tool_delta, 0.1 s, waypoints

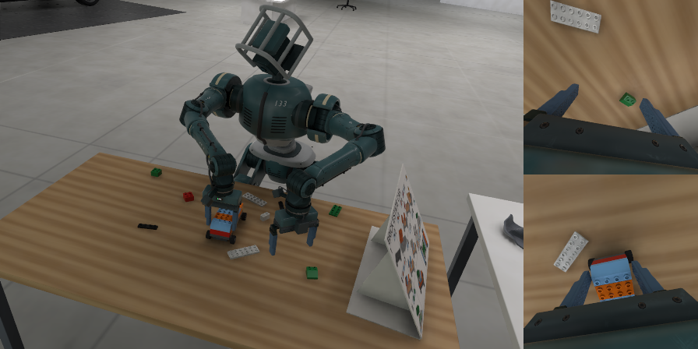R -69 760 983, 0 100 0, -97 0 23, 73. L 140 733 864, -1 100 0, 92 1 40, 110. Base. Camera 828, 4 50 86, 100 -7 0

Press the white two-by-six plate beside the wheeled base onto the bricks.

R499499490501499500500 L500501500500500500500
